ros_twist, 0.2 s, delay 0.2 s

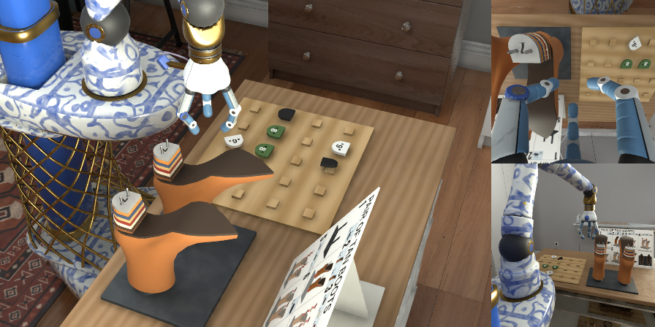R 430 -225 271, 0 -1 -100, 54 84 -1, 50, tips 0 -33 146, 28 17 146, -28 16 147. Base. Camera 882 -1192 1100, -27 70 -66, 94 35 -2

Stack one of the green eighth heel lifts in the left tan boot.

twist: {linear: {x: 0.036, y: 0.241, z: -0.147}, angular: {x: 0.04, y: 0.00, z: 0.01}}
gripper: {position: 0.049}
thumb: {thumb_x: 0.000, thumb_y: 0.000, thumb_z: 0.000}
index: {index_x: 0.000, index_y: 0.000, index_z: 0.000}
middle: {middle_x: 0.000, middle_y: 0.000, middle_z: 0.000}
cmd_vel: {linear: {x: 0.000, y: 0.000}, angular: {z: 0.00}}
